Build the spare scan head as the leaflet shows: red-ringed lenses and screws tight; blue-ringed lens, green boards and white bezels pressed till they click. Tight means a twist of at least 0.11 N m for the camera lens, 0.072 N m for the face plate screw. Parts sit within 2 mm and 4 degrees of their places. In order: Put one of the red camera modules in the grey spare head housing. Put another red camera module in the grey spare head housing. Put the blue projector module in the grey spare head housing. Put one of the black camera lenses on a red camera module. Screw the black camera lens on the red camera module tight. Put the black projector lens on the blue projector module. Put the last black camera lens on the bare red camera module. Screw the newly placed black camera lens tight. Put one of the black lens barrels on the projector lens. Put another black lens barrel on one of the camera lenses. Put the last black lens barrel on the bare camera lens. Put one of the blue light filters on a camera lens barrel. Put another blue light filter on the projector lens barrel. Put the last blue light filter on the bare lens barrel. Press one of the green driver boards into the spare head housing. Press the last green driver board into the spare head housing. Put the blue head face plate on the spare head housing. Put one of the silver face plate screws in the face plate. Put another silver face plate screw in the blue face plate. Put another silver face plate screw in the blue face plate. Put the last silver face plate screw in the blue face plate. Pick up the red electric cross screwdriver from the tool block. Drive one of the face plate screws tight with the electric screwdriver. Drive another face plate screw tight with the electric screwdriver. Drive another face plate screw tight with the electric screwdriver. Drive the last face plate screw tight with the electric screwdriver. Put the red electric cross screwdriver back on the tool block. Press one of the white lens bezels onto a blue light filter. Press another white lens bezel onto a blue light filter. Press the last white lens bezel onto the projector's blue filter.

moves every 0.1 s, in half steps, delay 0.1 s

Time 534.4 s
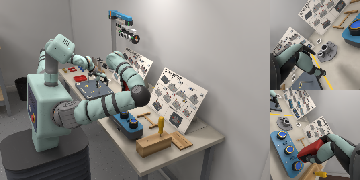C527 R488657567499600497567503574036t514514605i517563606m502563605e505627485 L446696645499600500409500458040t513497605i513425605m506463562e354644658

R496518496e504508504
R500506497t499524494m501491497
hold
hold
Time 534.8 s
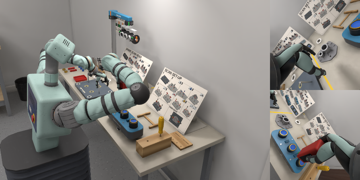C527 R485660566499600496571504571036t513514605i517563606m503563605e504626485 L446696645499600500409499458040t513497605i513425605m506463562e354644658

hold
hold
R499496487
R500496476
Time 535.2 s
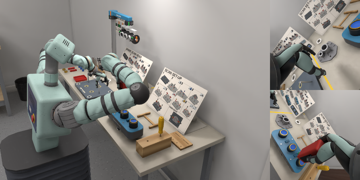C527 R485660566499600496571503571036t511514605i517563606m503564605e504626485 L446696645499600500409500458040t513497605i513425605m506463562e354644658

R500496473
R498496477
R498494486t503524494
hold
